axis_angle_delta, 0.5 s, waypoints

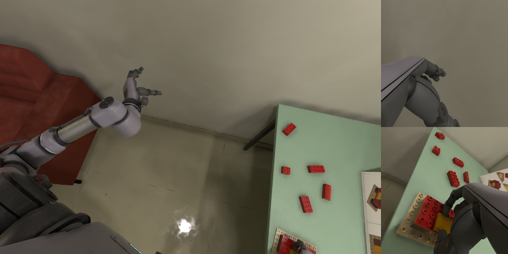R 251 -409 37, 0 -5 -100, 100 2 0, 15, tips 15 25 108, 23 66 110, 5 44 67, -12 41 60, -27 39 55. L 462 401 246, 83 -5 -56, -23 -94 -25, 96, tips 15 12 123, 26 -106 124, 5 -106 125, -16 -106 122, -40 -102 103. Base. Camera 206 31 832, 30 20 -93, 56 -83 0

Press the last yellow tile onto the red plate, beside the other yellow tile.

right position: -1.9 -0.6 1.0; gripper: 2.5; thumb: 0.0 -0.6 0.0; index: 0.1 0.8 0.0; middle: 0.0 -0.1 0.6; ring: 0.0 -0.1 0.4; little: 0.0 -0.1 0.4
left position: 0.0 0.0 0.0; thumb: 0.0 0.0 0.0; index: 0.0 0.0 0.0; middle: 0.0 0.0 0.0; little: 0.0 0.0 0.0
base: 0.0 0.0 0.0
